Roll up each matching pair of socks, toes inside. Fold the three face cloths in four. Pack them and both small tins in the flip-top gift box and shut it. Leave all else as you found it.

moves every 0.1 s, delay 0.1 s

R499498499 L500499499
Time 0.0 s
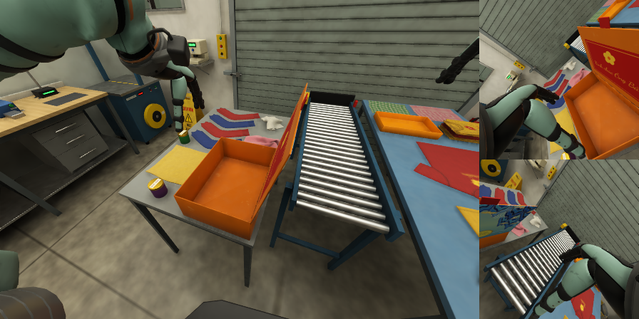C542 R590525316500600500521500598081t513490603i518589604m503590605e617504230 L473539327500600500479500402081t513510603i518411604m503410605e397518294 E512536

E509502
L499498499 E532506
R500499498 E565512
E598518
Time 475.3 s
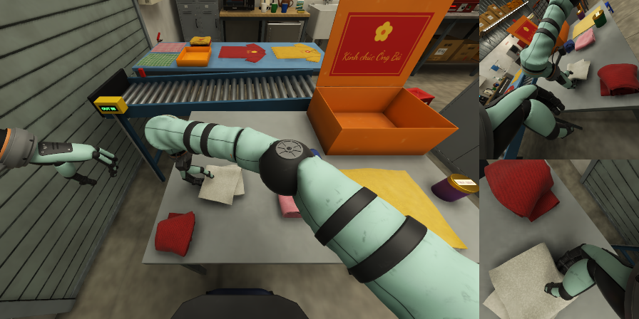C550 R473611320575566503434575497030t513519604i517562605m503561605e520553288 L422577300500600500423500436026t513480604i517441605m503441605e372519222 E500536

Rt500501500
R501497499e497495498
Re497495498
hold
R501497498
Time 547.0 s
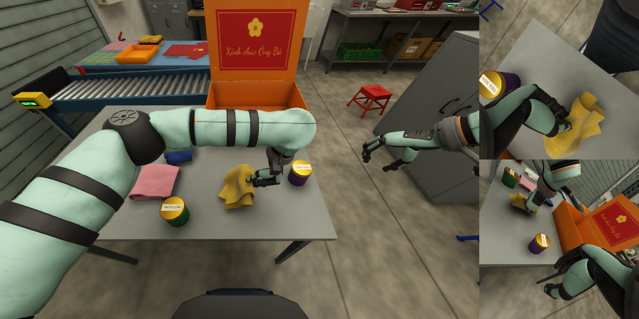C550 R585579312501600500429501571030t513518604i518561605m504561605e629524229 L510600310424565504436424503002t512476605i518461605m504461605e456546298 E500536

L508507497
L508507497501501501500
L509506497
L509506497
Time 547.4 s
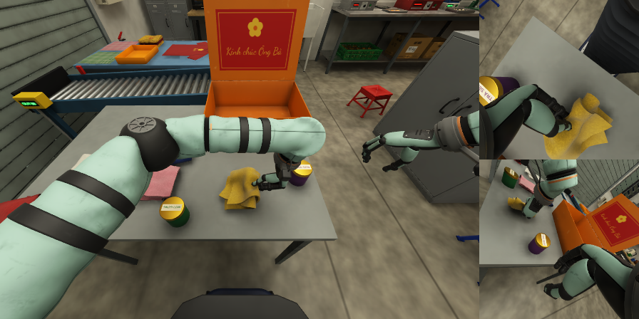C550 R585579312501600500429501571030t513518604i518561605m504561605e629524229 L513603309422563504437422503002t512476605i518461604m504461605e462548297 E500536

L509507497500500500500
L509507497
L509507497
L508505497
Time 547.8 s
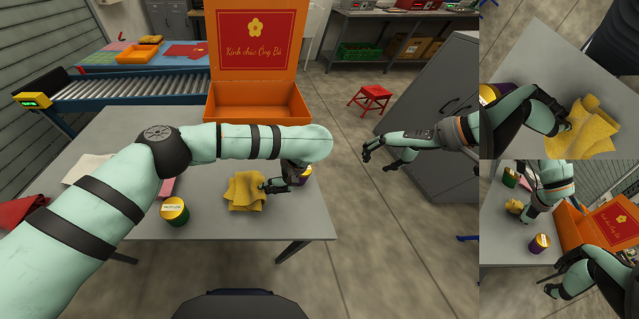C550 R585579312501600500429501571030t513518604i518561605m504561605e629524229 L518608308422563504438422504002t512476605i518461604m504461605e467551295 E500536

L505504497
L502502498
hold
hold
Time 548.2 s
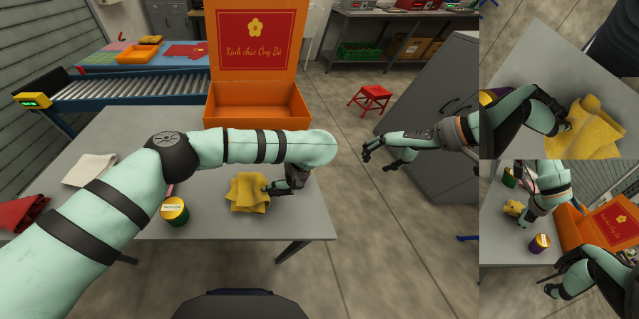C550 R585579312501600500429501571030t513518604i518561605m504561605e629524230 L520610308422563504438422504002t512476605i518461604m504461605e470553293 E500536

L497499498500500499500
L496501498500500498500e494507501
L495501499500500498500
L494501499500500498500
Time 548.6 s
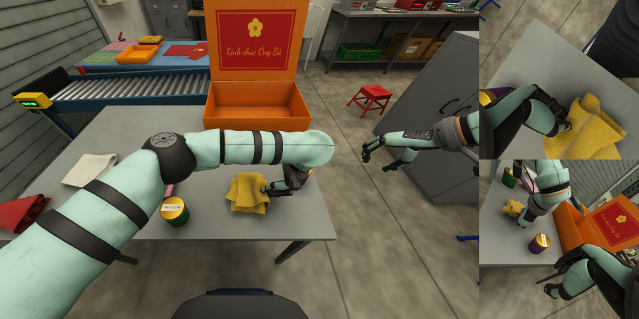C550 R585579312500600500429501571030t513518604i518561605m504561605e629525230 L520610308423564504436423504002t512476605i518461604m504461605e468554294 E500536

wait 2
R499498499
hold
Lt507458477i495525483
Lt505466485i497516491m500506495
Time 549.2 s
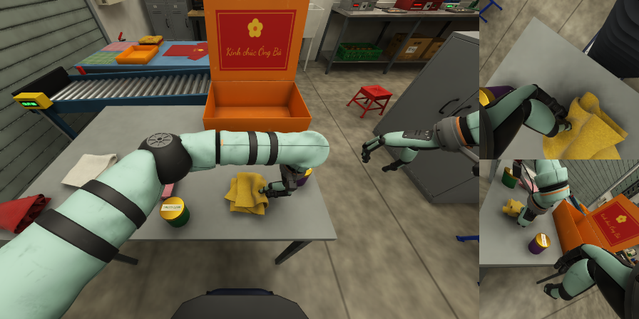C550 R585580312500600500429501571030t513518604i518561605m504561605e629525230 L519611308424565504435424504002t512476605i518461604m504461605e466555295 E500536

L499498499500500499500t502487496i499496499m500490500
Lt501504500i500482501m500479502
L499498499500500499500t502506500i499480501m501483500
L499497499500500499500t502509500i499483499m502486499
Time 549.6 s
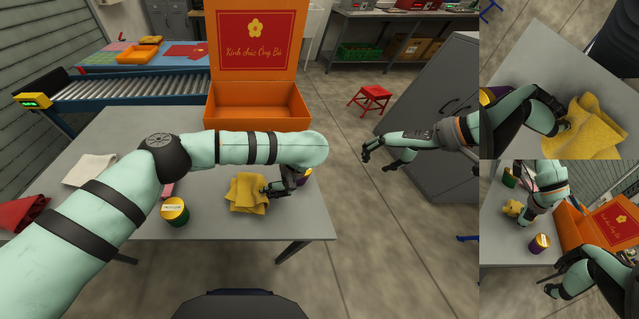C550 R585580312500600500429501571030t513518604i518561605m504561605e629525230 L519611308425566504434425504006t511474604i518456605m502455605e466555295 E500536

L499497499500500499500t501505500i500493499m501495499
L499498499500500498500t500502500i500499500m501499500
L498498499i500502500
Lt500499500i500502500
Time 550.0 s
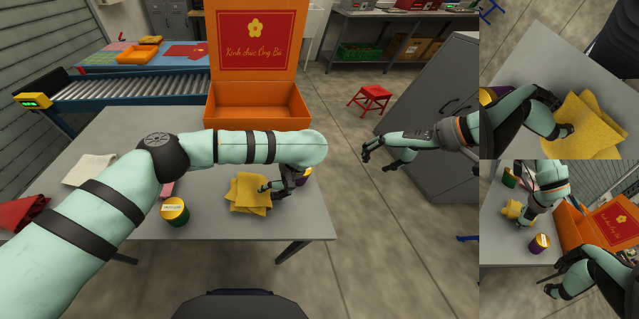C550 R585580312500600500429501571030t513518604i518561605m504561605e629525230 L519611308426567504433426504030t513482604i517438605m504439605e464555295 E500536

L499498499
hold
hold
Rt500496500i500503500m500503500 L502498498500500498500
Rt500492500i500508500m500508500 L505497498500500497500
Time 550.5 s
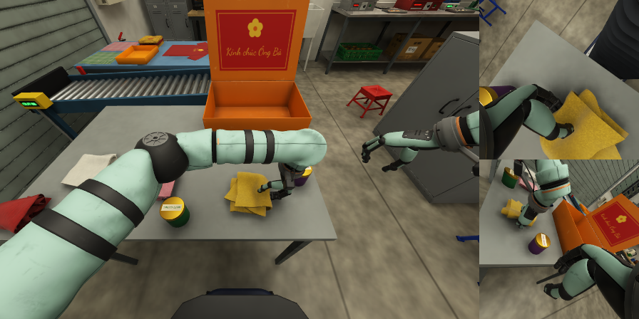C550 R585580312500600500429501571030t513518604i518561605m504561605e629525230 L519611308426568504432426504028t513481604i517440605m504440605e464555295 E500536

L507497498500500497500
L509497498500500496500
L509497498500500495500
L509496498500500495500
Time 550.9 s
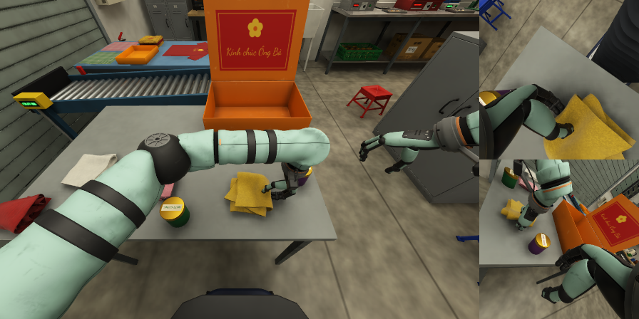C550 R585580312501600500429501571044t513511604i518568605m504568605e629525230 L522610307429571504430429504028t513481604i517440605m504440605e465556295 E500536

L509494498500500494500
L509492499500500493500
L508489499499500492500
L507486498499500490500
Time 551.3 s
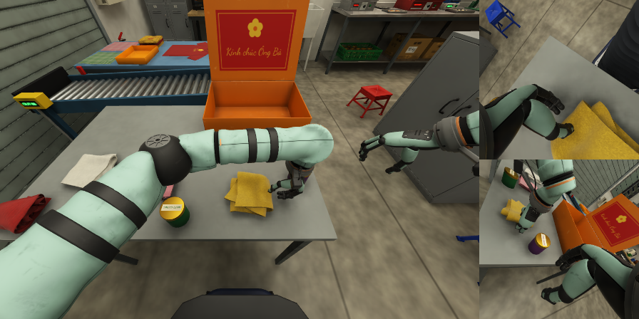C550 R585580312500600500429501571046t513510604i518569605m504569605e629525230 L527608307436577504423436504028t513481604i517440605m504440605e466556295 E500536

L505485499500500490500
L503483499500500490500
L497479500499499490500
L491476501499499490500
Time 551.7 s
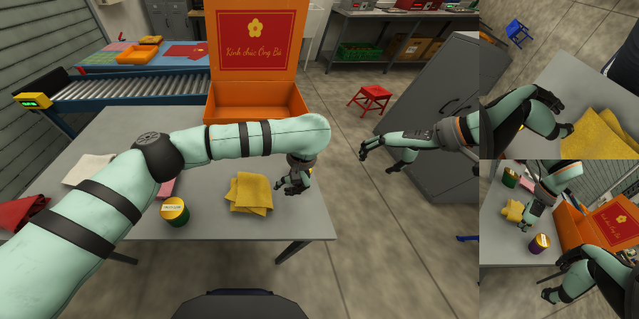C550 R585580312500600500429501571046t513510604i518569605m504569605e629525230 L530603307449586503414448505028t513481604i517440605m504440605e461556296 E500536

L485473502500499490500
L481471503500499490500
L478474503499499491500
L477478503499500493500
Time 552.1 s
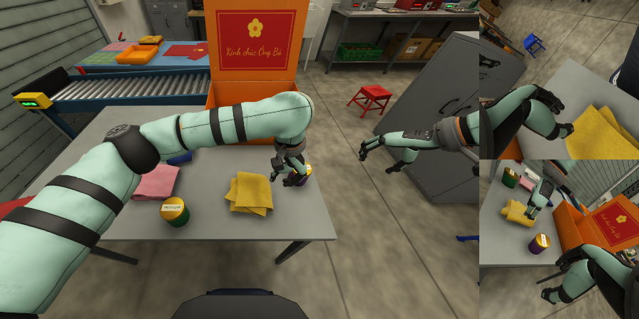C550 R585580312500600500429501571046t513510604i518569605m504569605e629525230 L525592308463593502407463504028t513481604i517440605m504440605e449553299 E500536

R498498499500499500500 L476484503499500494500
R496498499 L474488504499499495500e472507499
R492499499501497501500 L471490504499499495500
R489499498501495501500 L469491504499500496500
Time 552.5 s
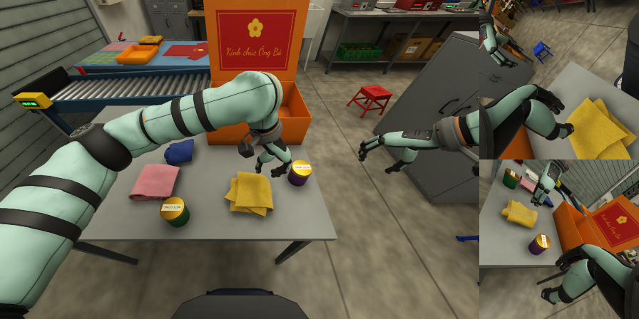C550 R585579312500600499429501570046t513510604i518569605m504569605e629525230 L517585310472596501404472503028t513481604i517440605m504440605e436554299 E500536

R486499498501495500500 L466492504500500496500
R484499498501494501500 L464492504500500496500
R482499498501493501500 L463493504499500497500
R481499498501492501500 L462494504499499497500
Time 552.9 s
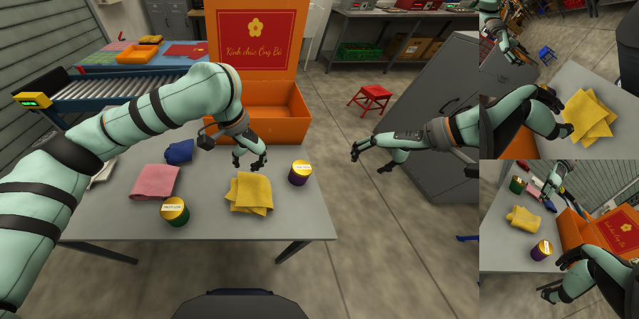C550 R580580311499600501424499565046t513510604i518569605m504569605e629526232 L503582312479598501402479503028t513481604i517440605m504440605e420556296 E500536

R479499497501492501500 L461494505500499497500
R478499497501492502500 L461495505500500497500
R478500498501491502500 L461496504499500497500e472507484
R478500498501491501500 L462496504499500497500
